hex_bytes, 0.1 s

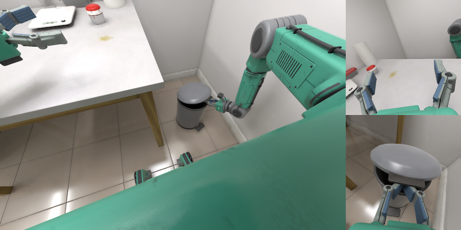R 236 619 476, -58 50 64, 74 0 67, 0. L -297 123 327, 61 7 79, 78 13 -62, 116. Base. Camera 1029, 0 86 51, 100 0 0

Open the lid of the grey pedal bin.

8E87FF81B8097F97FCFF1800800800800800800000800800800
